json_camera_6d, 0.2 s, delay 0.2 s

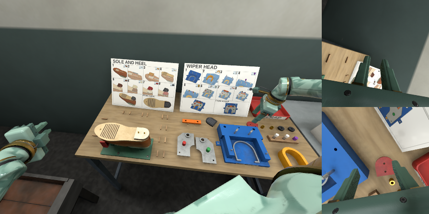R 510 50 695, -12 65 75, 48 -62 62, 65. L -436 80 482, -29 -34 89, -12 -92 -39, 22. Base. Head -24 46. Camera 1426, 0 -70 -72
{"right": {"position": [0.510, 0.050, 0.695], "rotation": [-0.868, -0.435, 0.239, 0.482, -0.620, 0.619], "gripper": 0.065}, "left": {"position": [-0.436, 0.080, 0.482], "rotation": [-0.948, 0.219, -0.230, -0.118, -0.915, -0.385], "gripper": 0.022}, "base": [0.000, 0.000, 0.000], "head": [-0.421, 0.799]}

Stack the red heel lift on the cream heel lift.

{"right": {"position": [0.560, 0.070, 0.699], "rotation": [-0.856, -0.443, 0.265, 0.506, -0.616, 0.604], "gripper": 0.065}, "left": {"position": [-0.436, 0.080, 0.482], "rotation": [-0.948, 0.219, -0.230, -0.118, -0.915, -0.385], "gripper": 0.022}, "base": [0.000, 0.000, 0.000], "head": [-0.421, 0.799]}
